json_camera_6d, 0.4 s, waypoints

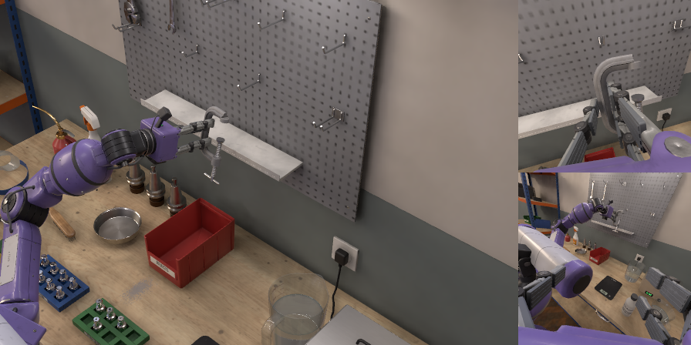R -339 417 1256, 18 -40 90, 98 14 -13, 128. L -146 -107 1834, 73 -20 66, 66 45 -60, 22. Camera 1585, 1 -78 -63
{"right": {"position": [-0.339, 0.417, 1.256], "rotation": [0.069, -0.908, -0.413, 0.981, 0.137, -0.135], "gripper": 0.128}, "left": {"position": [-0.146, -0.107, 1.834], "rotation": [0.178, -0.873, -0.455, 0.665, 0.447, -0.598], "gripper": 0.022}}

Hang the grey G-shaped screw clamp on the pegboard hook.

{"right": {"position": [-0.339, 0.417, 1.256], "rotation": [0.070, -0.908, -0.413, 0.981, 0.137, -0.135], "gripper": 0.128}, "left": {"position": [-0.117, -0.188, 1.831], "rotation": [0.054, -0.717, -0.694, 0.662, 0.547, -0.513], "gripper": 0.000}}
